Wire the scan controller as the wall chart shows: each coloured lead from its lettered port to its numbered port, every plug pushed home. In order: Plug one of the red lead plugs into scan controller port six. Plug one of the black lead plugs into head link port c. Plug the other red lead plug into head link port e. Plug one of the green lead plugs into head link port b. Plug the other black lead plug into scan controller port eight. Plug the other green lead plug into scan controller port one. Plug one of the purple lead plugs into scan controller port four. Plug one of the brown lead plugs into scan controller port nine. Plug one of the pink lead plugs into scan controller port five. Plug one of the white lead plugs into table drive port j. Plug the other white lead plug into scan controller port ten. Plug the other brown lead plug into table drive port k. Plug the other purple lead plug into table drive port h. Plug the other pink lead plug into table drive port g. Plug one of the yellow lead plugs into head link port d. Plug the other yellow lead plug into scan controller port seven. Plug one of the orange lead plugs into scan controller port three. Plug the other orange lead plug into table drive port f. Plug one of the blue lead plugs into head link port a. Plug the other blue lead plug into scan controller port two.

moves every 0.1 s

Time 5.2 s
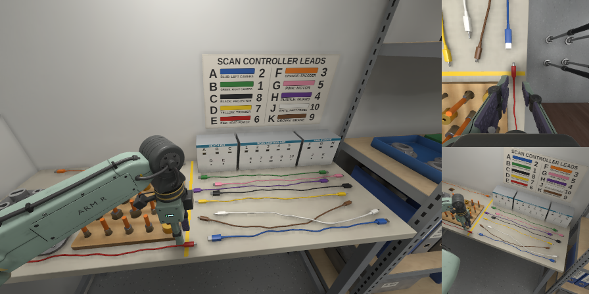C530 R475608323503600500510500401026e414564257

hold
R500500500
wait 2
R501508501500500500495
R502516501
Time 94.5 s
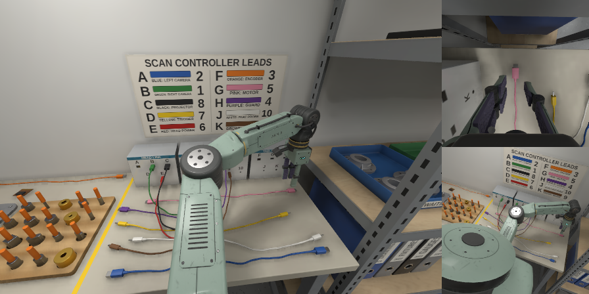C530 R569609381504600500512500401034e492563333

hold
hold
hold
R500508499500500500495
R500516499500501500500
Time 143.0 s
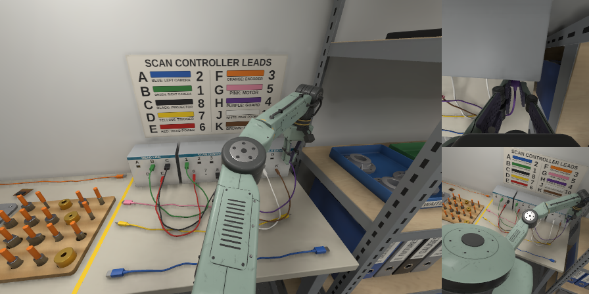C530 R570595396495600502599505515016e514556331

R500501498
hold
hold
R499500499499500501511
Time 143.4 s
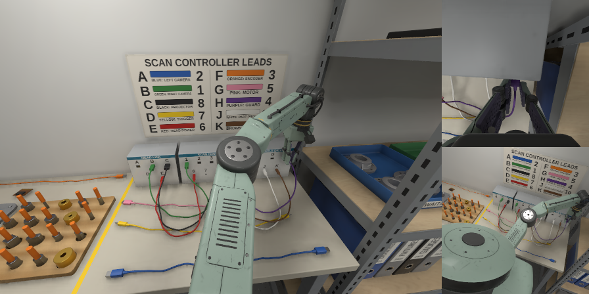C530 R570595396495600504599504515016e512556331

hold
hold
hold
R501499499
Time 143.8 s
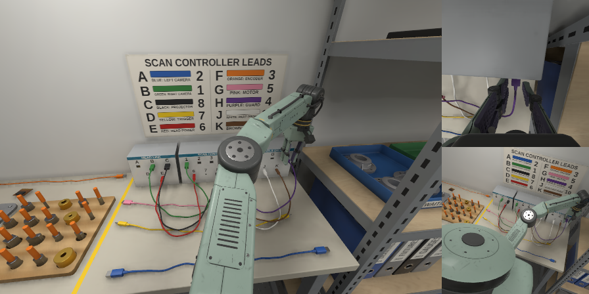C530 R570595396494600503599505515027e512556331

R502493497
R500486495500499499507
R488479490500498499500e483485498
R472477487500495500500
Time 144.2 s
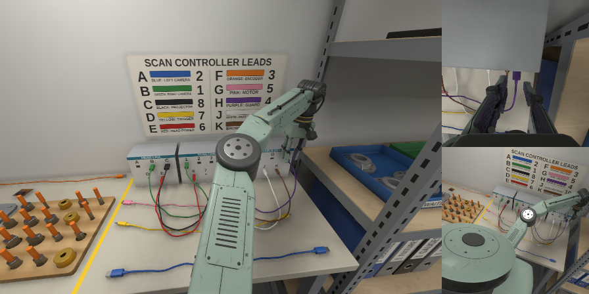C530 R570591394495600503599504516031e510553330

R454484487500490500500
R442495488500485500500e437492494
R435501489499483499500e434494490
R433501488499482499500e436495485
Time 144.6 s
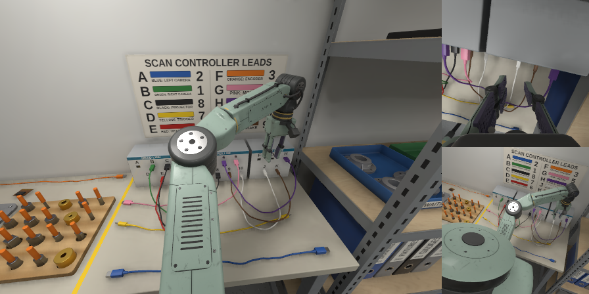C530 R550586388495600504595504532034e485549327

R434501488499482499500e442497482
R434501488499482500500e446498478
R434501488499483500500e450498476
R433501488500482500500e452499473
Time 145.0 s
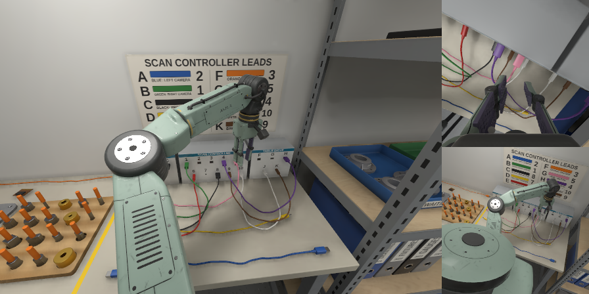C530 R519587382495600502582503558034e461547318

R434501488500482500500e456499471
R434501488499482500500e459500469
R434501488499483500500e463500468
R436501488500483500500e467502469
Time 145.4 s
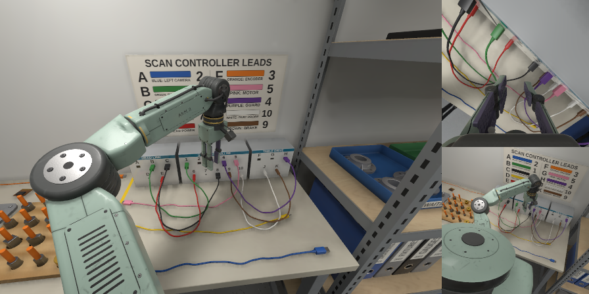C530 R491587377496600501564502577034e444547304

R436501489500482500500e470502468
R434501488500482500500e473502468
R436501488500483500500e477502470
R435501488500483500500e480502471
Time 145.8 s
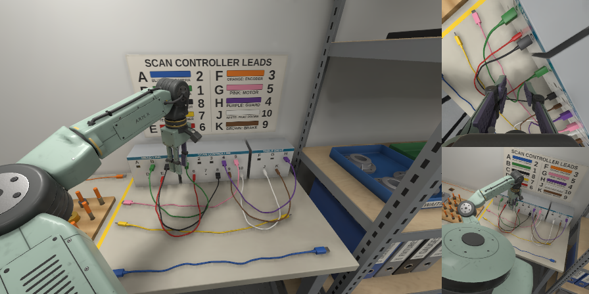C530 R463587372496600501542501591034e432549291

R436501489500483500500e483502473
R435502489500483500500e486503476
R437504489500484500500e488503478
R439510489501486501500
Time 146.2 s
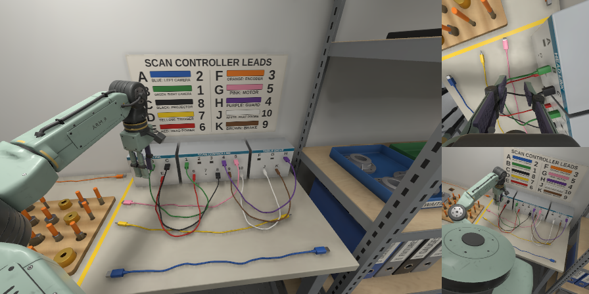C530 R436588367497600500518500598034e425550280

R451526491501491501500
R466541494
R482543498e490520493
R493534499e494513497
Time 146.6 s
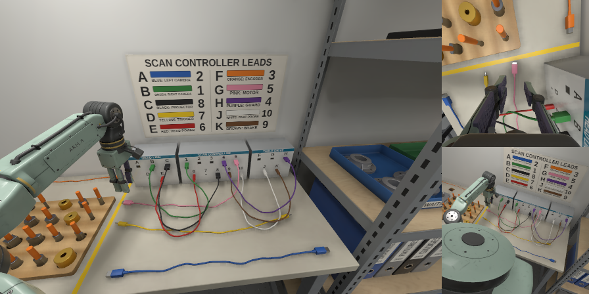C530 R420603364496600501510500599034e420558275

R499519500
R500508500
hold
hold
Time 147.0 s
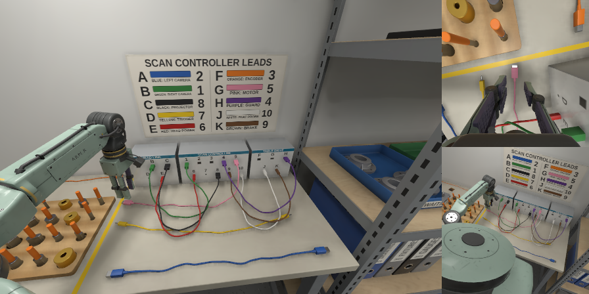C530 R420608364496600501511500599034e419560274

R500500500
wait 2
R500508499499500500495
R500517499
R500523499
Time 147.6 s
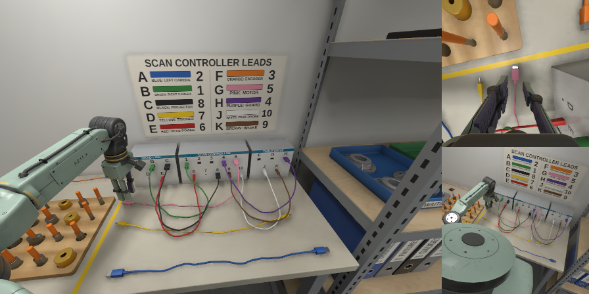C530 R420613364496600500511500599029e418562274

R500523499500500499500
R500520499
R500515500e498506498
R500509500e500500501
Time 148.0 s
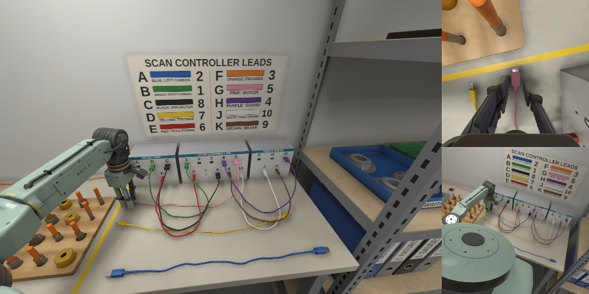C530 R420620363497600500511500599029e417566273

Re500499500
hold
R500499500500500500471
hold
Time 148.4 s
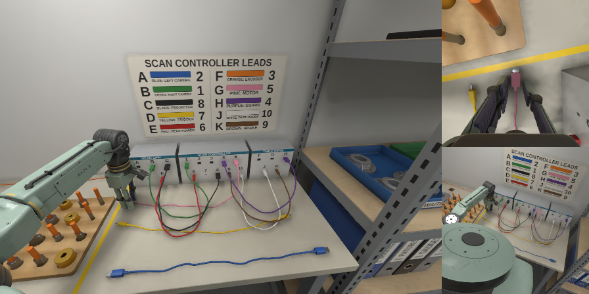C530 R419621363497600500511500599027e417566273

hold
hold
hold
hold
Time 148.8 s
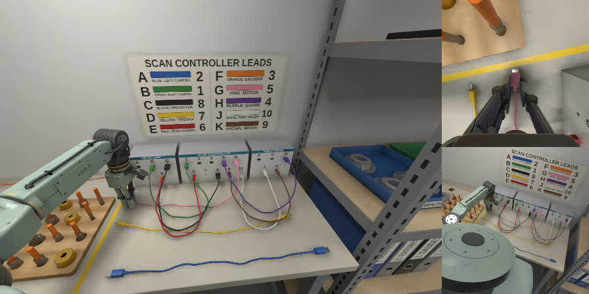C530 R419621364497600500511500599016e417566274

hold
hold
hold
hold
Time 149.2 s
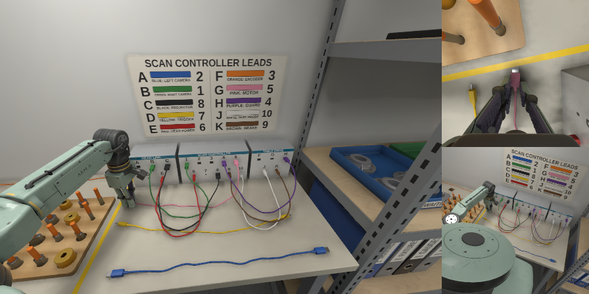C530 R419621364497600500511500599016e417566274

R500492500
R500482500
R501466500500497500500
R502453499500495500500e508476503
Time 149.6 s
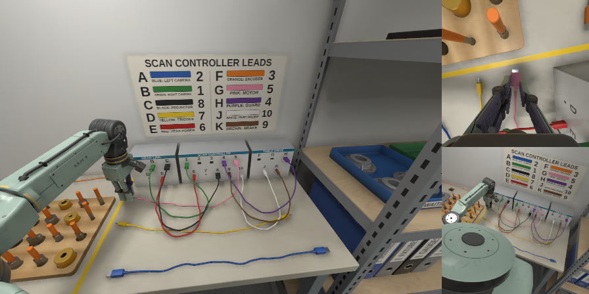C530 R420610364497600500508500600016e418563274

R503442496500492500500e510469501
R506441488500490500500e509469495
R511457469500489500500e501476475
R516479450499489500500e494485455
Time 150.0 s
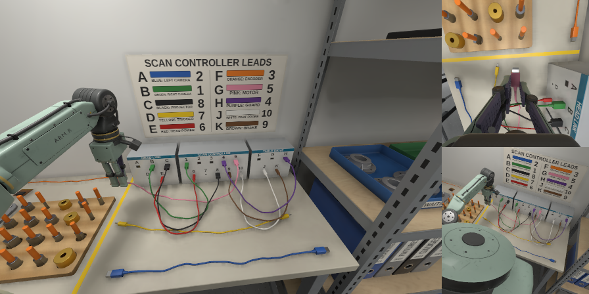C530 R423590355496600500494499600016e421551269

R519492439499489500500e492490444
R521498436499490499500e494495441
R525500439499490498500e496502447
R532501441499491499500e499503452
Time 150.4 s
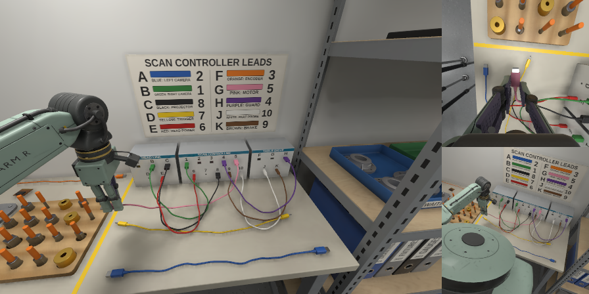C530 R434588329496600500479499598016e418548245

R542501452498500499500e501501466
R552501463498510499500e501500481
R559501479499521499500e500500502
R565501492499528499500e499499522
